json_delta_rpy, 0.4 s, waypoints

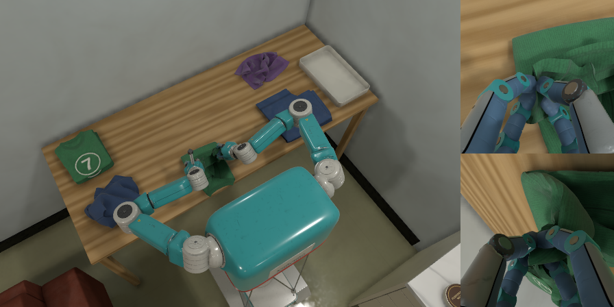R 459 -49 888, 67 18 -72, -41 90 -16, 2, tips 0 -5 123, 7 0 121, 0 11 118, -10 0 123. L 457 98 890, 67 -17 -72, 30 -83 48, 0, tips 0 7 124, 8 0 124, 0 -7 123, -11 0 120. Base. Camera -250 329 2351, 40 -24 -88, -52 -86 0

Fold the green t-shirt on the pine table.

{"right": {"position": {"x": -17.9, "y": 1.4, "z": -24.5}, "rotation": {"roll": -1.4, "pitch": -2.7, "yaw": 1.3}, "grip": 0.00, "thumb": {"thumb_x": 0.0, "thumb_y": 32.8, "thumb_z": -31.2}, "index": {"index_x": -35.7, "index_y": 0.0, "index_z": -39.4}, "middle": {"middle_x": 0.0, "middle_y": -31.1, "middle_z": -28.2}, "ring": {"ring_x": 40.6, "ring_y": 0.0, "ring_z": -44.7}}, "left": {"position": {"x": -17.9, "y": 1.4, "z": -26.9}, "rotation": {"roll": -0.9, "pitch": -1.8, "yaw": 1.8}, "thumb": {"thumb_x": 0.0, "thumb_y": -34.2, "thumb_z": -31.6}, "index": {"index_x": -42.0, "index_y": 0.0, "index_z": -48.3}, "middle": {"middle_x": 0.0, "middle_y": 41.9, "middle_z": -48.4}, "ring": {"ring_x": 35.0, "ring_y": 0.0, "ring_z": -33.7}}, "base": {"forward": -0.2, "left": 0.0, "turn_left": 0.0}}
